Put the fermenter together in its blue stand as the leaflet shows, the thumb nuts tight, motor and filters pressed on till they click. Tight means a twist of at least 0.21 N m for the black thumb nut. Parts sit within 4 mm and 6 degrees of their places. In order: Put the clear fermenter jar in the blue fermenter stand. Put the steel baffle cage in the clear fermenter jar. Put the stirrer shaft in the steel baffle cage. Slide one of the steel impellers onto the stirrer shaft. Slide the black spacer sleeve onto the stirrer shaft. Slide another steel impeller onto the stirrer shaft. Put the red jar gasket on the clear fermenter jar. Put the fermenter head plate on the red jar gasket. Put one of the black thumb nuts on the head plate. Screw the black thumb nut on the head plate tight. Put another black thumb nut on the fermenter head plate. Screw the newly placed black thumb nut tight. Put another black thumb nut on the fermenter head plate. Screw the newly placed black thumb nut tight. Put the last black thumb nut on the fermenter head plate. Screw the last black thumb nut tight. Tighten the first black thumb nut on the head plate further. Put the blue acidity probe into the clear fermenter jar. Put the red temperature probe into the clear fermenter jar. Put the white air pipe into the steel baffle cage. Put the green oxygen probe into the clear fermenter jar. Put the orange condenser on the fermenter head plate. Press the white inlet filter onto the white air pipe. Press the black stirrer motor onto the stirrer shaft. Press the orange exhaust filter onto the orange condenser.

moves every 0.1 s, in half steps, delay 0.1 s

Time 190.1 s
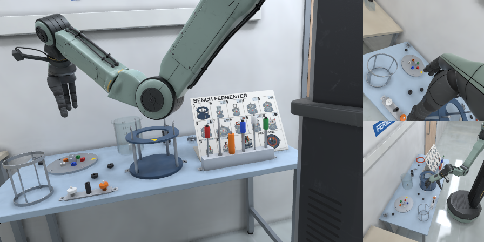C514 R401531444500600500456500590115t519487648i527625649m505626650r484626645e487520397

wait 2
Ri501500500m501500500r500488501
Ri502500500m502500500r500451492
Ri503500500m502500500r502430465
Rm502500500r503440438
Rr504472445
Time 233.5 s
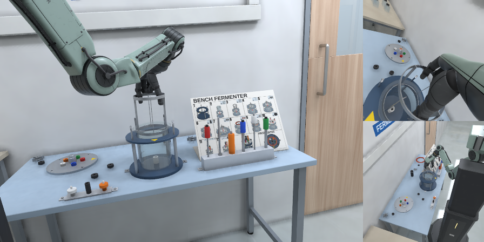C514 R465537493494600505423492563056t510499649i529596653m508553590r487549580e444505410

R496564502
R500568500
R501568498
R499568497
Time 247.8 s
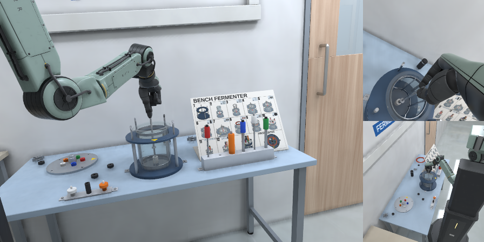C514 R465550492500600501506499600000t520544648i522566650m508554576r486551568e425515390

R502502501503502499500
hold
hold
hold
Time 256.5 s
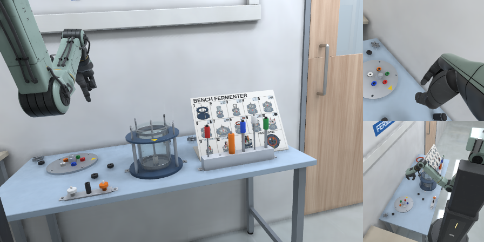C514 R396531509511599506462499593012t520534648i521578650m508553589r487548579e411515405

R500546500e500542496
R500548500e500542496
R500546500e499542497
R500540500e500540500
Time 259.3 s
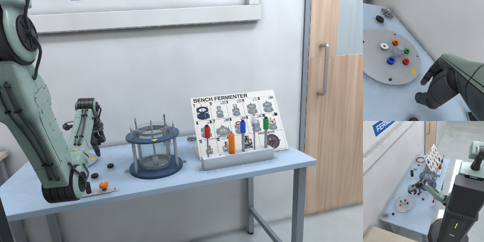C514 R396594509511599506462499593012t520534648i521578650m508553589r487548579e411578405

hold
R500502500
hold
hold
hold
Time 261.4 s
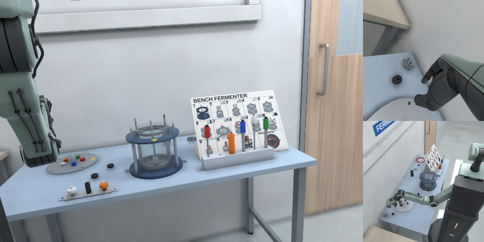C514 R326590532517598513433501575020t520529648i520584650m508553589r487548579e381560432

R411514527504486500500
R418514527504488500500
R437510522504490500500
R460506514
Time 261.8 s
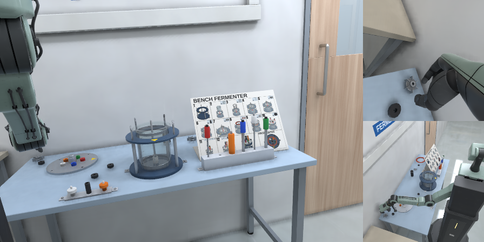C514 R307593538517597517427501568020t520529648i520584650m508553589r487548579e371548439

R480504507502498501500
R496502502502498501500
R502500501
hold
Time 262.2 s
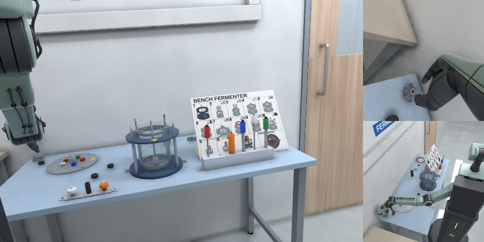C514 R303593539517597518425501566020t520529648i520584650m508553589r487548579e367543441

R502502501
R502516501
R502530504
R502538504
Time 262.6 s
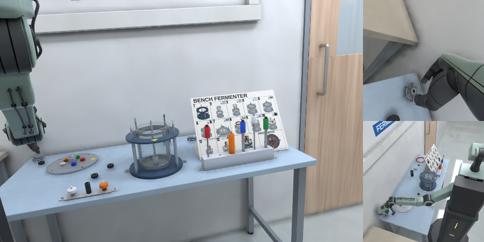C514 R303596539516597518425500566020t520529648i520584650m508553589r487548579e368544441

R502538501
R500532500
R500524500
R500512500
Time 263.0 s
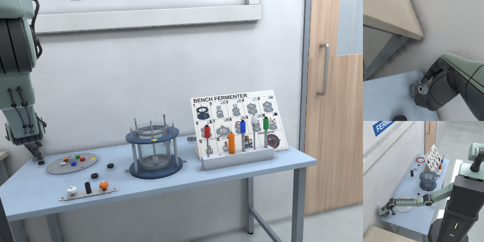C514 R304604540516597518425500566020t520529648i520584650m508553589r487548579e368544441

hold
hold
Ri501496500
Ri501494500
Ri500498500
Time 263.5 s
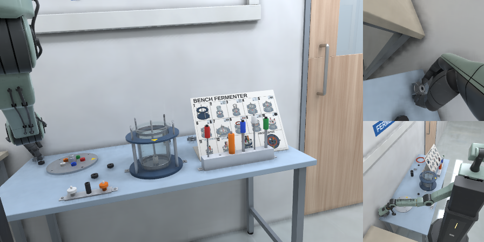C514 R304605540516597518425500566020t519528648i520583650m508553589r487548579e368544441

Rt500508499i500494498m500500499r500500499
Rm500500497r500501498
Rt501508499m500500496r500501497
Rr500501497
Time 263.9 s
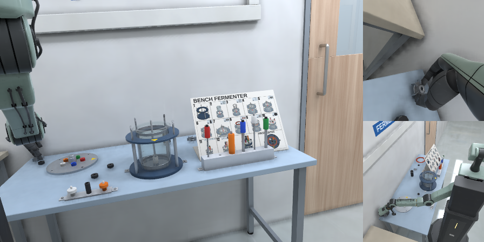C514 R304604540516597518425500566017t519530648i520580649m508553587r487549578e368544441

Rm500500498
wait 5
R500500500
R500498500
R500496500i501496500m500500499r500500499
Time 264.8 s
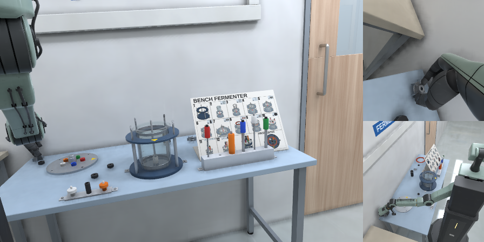C514 R304604540516597518425500566015t519532648i520579649m508553585r487549576e368544441

R500494500t500504499i500496500
R500492500t500505499i500495499m500500499r500500498
R500480500t500506499i500494499m500500498
R500466500t501506499i501494499m500500497r500500498
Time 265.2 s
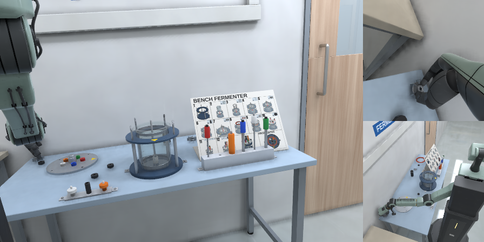C514 R304603540516597518425500566007t520537647i521574649m508553584r487549574e368544441

R500460500t501506499i501495499m500500496r500501497
R500462500t500506499i501494499m500500497r500501497
R500474500t499495502i499505502m499500509r500499507
Rt499497503i499504503r500498509
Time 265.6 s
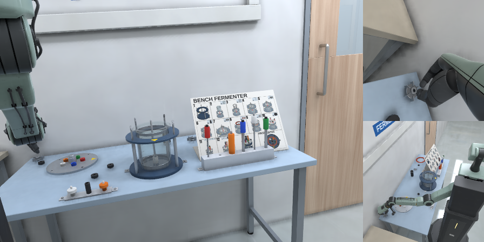C514 R304595540516597518425500566000t521544646i522567647m509553580r487550571e368544441

Rt499498502i499502502
Rt500503501i500497501
Rt500506500i501495500
Ri501495500
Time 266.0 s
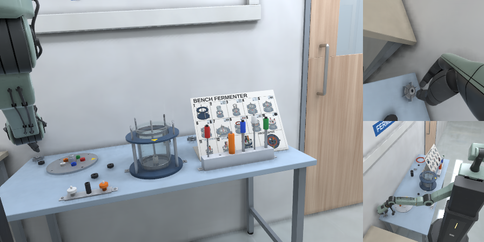C514 R304594540516597518425500566000t520542649i521570650m508553590r487548580e368543442

Rt500499500i500502500
R501498498500498500500t500493500i499507500
R499496497500496500500t500489500i499511500
Rt500488500i498511500
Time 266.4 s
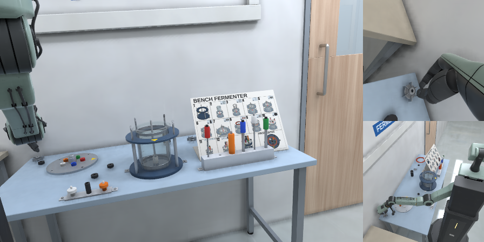C514 R304594540516597518425500566000t520543649i522570650m508553590r487548580e368544442

Rt500489500i498511500
hold
hold
hold
